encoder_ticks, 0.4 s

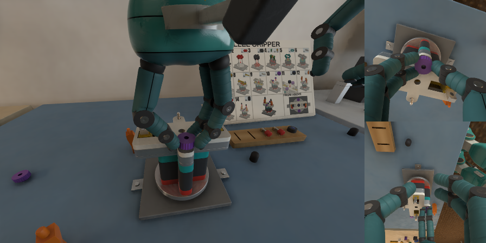R joints 69 95 -48 128 -66 76 46, 344 -250 223, 0 31 -95, -100 -8 -3, 24, tips 0 -21 145, 12 20 147, -12 20 147. L joints 94 28 -70 111 -93 92 -156, 329 -40 148, 1 -1 -100, -22 98 -1, 15, tips 0 16 145, 12 -16 146, -12 -16 147. Torso joints 474. Base. Head -9 30. Camera 197 -15 250, 85 -14 -51, -16 -99 0
2834,3131,1506,3500,1302,2909,2570,24,0,-21,145,12,20,147,-12,20,147,3119,2370,1249,3315,991,3100,276,15,0,16,145,12,-16,146,-12,-16,147,474,0,0,2048,1942,2395

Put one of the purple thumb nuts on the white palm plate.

2834,3131,1506,3501,1301,2909,2570,24,0,-22,145,12,20,146,-12,19,146,3124,2368,1246,3312,994,3101,168,25,0,22,145,12,-21,147,-12,-21,147,474,0,0,2048,1944,2395
